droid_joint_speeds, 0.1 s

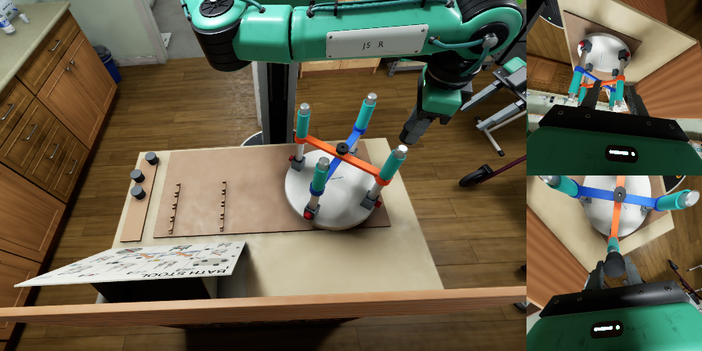R joints 86 -12 -80 63 82 -97 7, 582 204 368, -1 1 -100, -92 40 1, 37. L joints 75 81 -84 103 124 -65 -73, 517 399 315, 8 -64 -76, 99 13 0, 50. Torso joints 773. Base. Camera 916 -107 766, -54 0 -84, 8 100 -5

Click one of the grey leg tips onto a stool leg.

[-0.02, 0.00, -0.03, 0.03, -0.04, 0.02, 0.02, 1.00, 0.00, 0.00, 0.00, 0.00, 0.00, 0.00, 0.00, 0.55, -0.001, 0.000, 0.000, 0.00]
